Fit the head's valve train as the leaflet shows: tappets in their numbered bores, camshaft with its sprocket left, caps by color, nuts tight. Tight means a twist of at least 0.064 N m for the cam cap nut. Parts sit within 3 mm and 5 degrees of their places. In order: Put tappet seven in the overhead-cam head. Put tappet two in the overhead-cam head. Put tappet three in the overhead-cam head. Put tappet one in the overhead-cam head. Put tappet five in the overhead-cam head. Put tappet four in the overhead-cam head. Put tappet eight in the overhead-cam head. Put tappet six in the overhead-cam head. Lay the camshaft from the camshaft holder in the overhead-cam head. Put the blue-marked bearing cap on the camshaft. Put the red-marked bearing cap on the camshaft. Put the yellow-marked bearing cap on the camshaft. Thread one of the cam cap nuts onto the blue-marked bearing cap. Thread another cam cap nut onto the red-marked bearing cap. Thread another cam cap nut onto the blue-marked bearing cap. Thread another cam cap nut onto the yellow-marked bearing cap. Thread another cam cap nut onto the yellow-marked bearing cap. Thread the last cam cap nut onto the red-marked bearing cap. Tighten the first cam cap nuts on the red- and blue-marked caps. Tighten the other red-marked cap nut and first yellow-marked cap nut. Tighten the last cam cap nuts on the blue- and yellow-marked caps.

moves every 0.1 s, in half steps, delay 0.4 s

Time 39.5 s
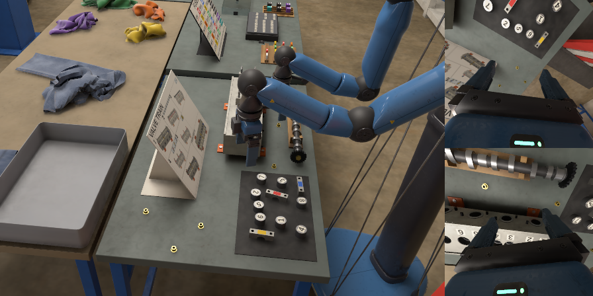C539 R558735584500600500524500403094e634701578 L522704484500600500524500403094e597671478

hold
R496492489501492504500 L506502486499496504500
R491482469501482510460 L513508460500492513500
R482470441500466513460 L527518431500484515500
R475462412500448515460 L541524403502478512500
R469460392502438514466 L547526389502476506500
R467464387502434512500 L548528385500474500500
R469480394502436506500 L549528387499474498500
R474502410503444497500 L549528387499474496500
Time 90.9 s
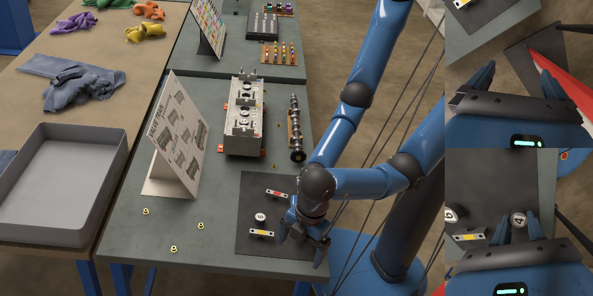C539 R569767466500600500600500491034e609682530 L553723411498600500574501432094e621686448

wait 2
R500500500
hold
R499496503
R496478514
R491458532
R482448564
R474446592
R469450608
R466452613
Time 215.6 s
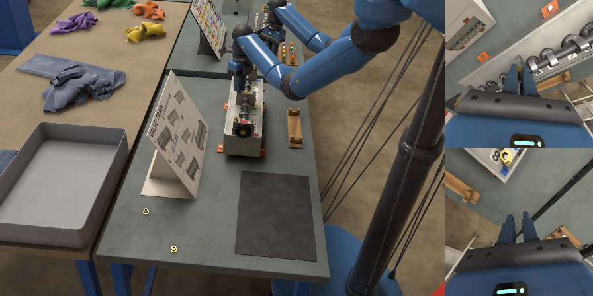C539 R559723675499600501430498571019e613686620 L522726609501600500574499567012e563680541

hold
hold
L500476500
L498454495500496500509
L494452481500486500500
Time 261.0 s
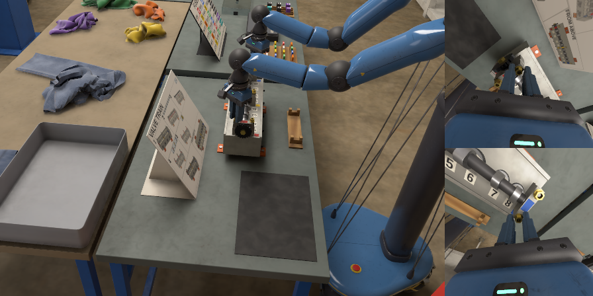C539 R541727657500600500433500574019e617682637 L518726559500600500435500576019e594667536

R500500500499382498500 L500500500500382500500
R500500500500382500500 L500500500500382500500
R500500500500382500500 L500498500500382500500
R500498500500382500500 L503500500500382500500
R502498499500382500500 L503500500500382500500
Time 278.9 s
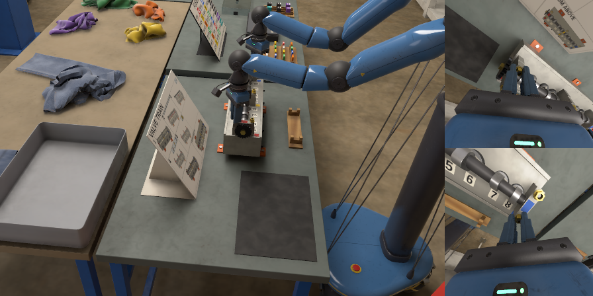C539 R541728657500600500434500575014e618682637 L518727559500600500462500593014e594667536

hold
hold
hold
hold
R499478498500496500500 L503486500500484500500
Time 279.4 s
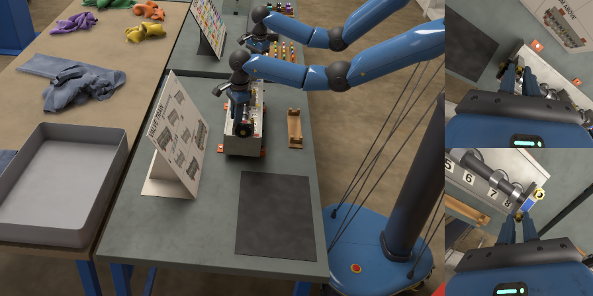C539 R541728658500600500434500575020e618682637 L518727559500600500462500593020e595667536

R499458496500486500503 L504474499500464500503
R496464488500468500500 L507476500500440500500
R493480480500448500500 L509484499500422500500
R489488471500424500500 L510490500500410500500
R487492465500404500500 L510492500500404500503
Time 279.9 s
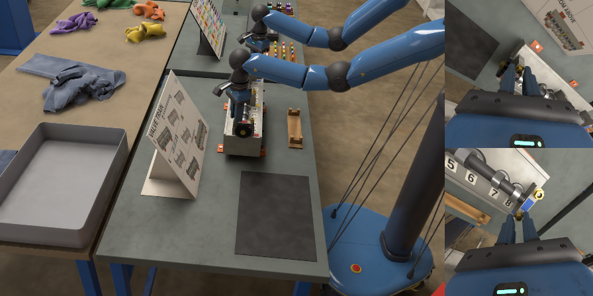C539 R541724657500600500432500574020e617682637 L518725559500600500454500589020e595667536

R484494462499392498500 L510494500500402500500
R484496462499390498500 L510496497500402500500
R486496461500390500500 L510498497499400498500
R486496461500390500500 L510498500500400500500
R484496462500388500500 L510498500500402500500
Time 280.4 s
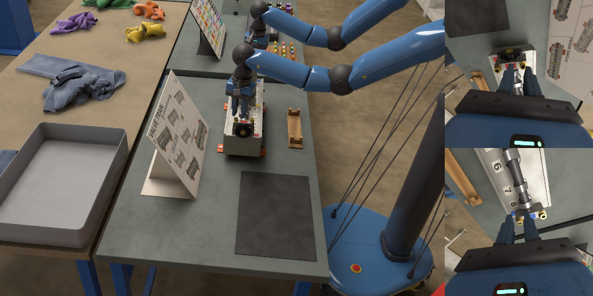C539 R538720650500600500401500515023e615680635 L520722559500600500405500530023e597670536

R484496462498390501500 L512498499502402499500
R486498461498390501500 L512498499502400499500
R485498459500388500500 L512498499500400500500
R485498459500390500500 L509498499500402500500
R486496461500390500500 L509498499500402500500
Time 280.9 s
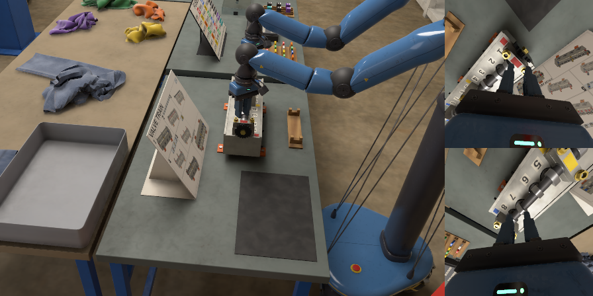C539 R534719641500600501430501428023e612678631 L523721558500600500415500448023e599672535

R486498461500390500500 L512498499500402500500
R484496462500390500500 L512500499500402500500
R484496462500390500500 L510500500500400500500
R486498461500390500500 L510498500500400500500
R486498461500388500500 L512498499500402500500
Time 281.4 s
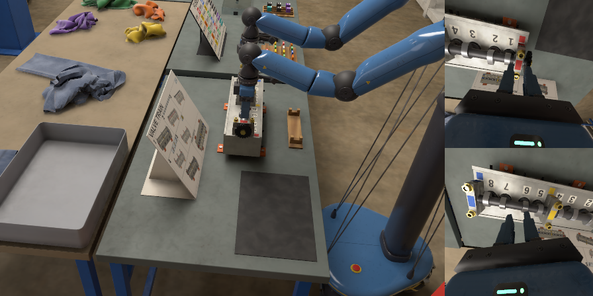C539 R530719628500600500538500407023e609676626 L526721558500600500501500400023e601675535

R484496462498388501500 L510500497500402500500
R486498461498390501500 L509500499500400500500
R486500461500394500500 L510500500500402500500
R488504469500410500500 L512504499500406500500
R491508477500432500500 L509506499500414500500
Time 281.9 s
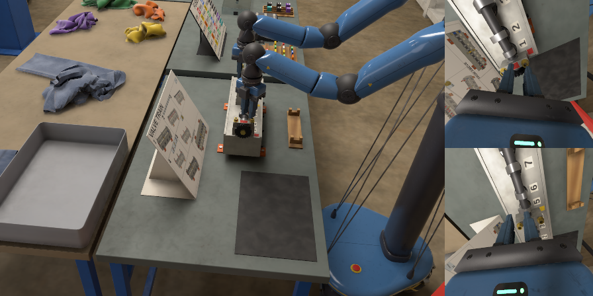C539 R526718618500600500599500487023e605672621 L529721558500600500581500442023e604677534

R495522486498458501500 L506510498501432502500
R500532493498480501500 L504512499501452502500
R500522497 L503508500500476500500
R500506500
hold
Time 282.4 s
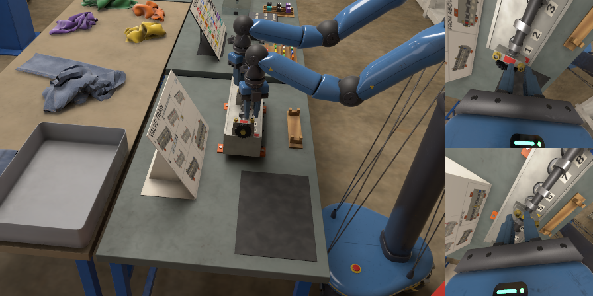C539 R522719610501600500579499561023e601667617 L531722558500600500598500518023e606679534

L502500499500500500500
hold
R502506499 L503504500
R502510499 L503510500
R502512499 L504512499
R500512500 L504510499
L503506500
